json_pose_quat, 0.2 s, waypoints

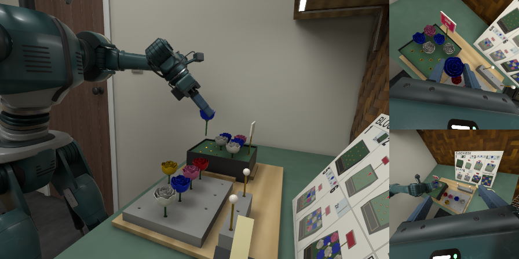R 397 -232 492, 69 52 -50, 54 -83 -12, 110. L 528 134 234, 60 29 -74, 47 -88 3, 43. Base. Camera 689 -475 322, -30 93 -23, 95 32 4
{"right": {"position": [0.397, -0.232, 0.492], "rotation": [0.193, -0.838, -0.215, -0.463], "gripper": 0.110}, "left": {"position": [0.528, 0.134, 0.234], "rotation": [0.073, -0.905, -0.230, -0.351], "gripper": 0.043}, "base": [0.000, 0.000, 0.000]}

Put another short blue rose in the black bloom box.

{"left": {"position": [0.542, 0.172, 0.237], "rotation": [0.095, -0.887, -0.289, -0.347], "gripper": 0.037}}
